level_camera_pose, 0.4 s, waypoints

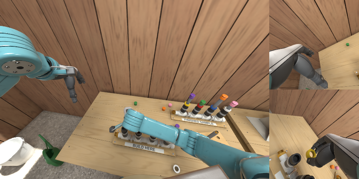R -38 504 270, -1 100 1, -15 -1 99, 28, tips 15 24 124, 21 68 125, 4 66 125. L -239 262 282, 0 100 0, 17 0 -98, 96, tips 15 12 123, 21 -106 124, 4 -106 125. Base. Camera 701, 0 68 73, 100 0 0
R491626318499600501485499599028t500500500i500500500m500500500 L440565320500600500517500402096t500500500i500500500m500500500 B500500500

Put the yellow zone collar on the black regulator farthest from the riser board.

R484628310500600500483500599013t502510498i500491498m500499500
